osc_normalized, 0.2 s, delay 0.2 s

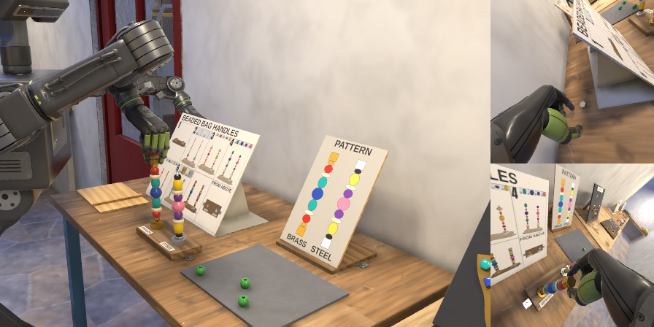R 326 34 217, 0 -1 -100, 78 -62 0, 8, tips 5 30 123, 19 61 126, 7 45 63, -10 43 56, -22 42 51. L 447 519 137, -5 -6 -100, -75 66 -1, 20, tips 15 -23 124, 15 -72 125, 6 -43 74, -10 -40 67, -22 -39 60. Base. Camera 365 -1178 547, 15 95 -27, 99 -16 2

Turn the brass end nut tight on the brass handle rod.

[0.000, 0.000, 0.000, 0.000, 0.000, 0.000, 0.54, 0.037, -0.017, 0.006, -0.011, 0.040, -0.006, 0.000, -0.013, 0.042, 0.001, -0.004, 0.019, -0.004, -0.006, 0.025, 0.000, 0.000, 0.000, 0.000, 0.000, 0.000, 0.60, 0.000, 0.000, 0.000, 0.000, 0.000, 0.000, 0.000, 0.000, 0.000, 0.000, 0.000, 0.000, 0.000, 0.000, 0.000, 0.000, 0.000, 0.000]
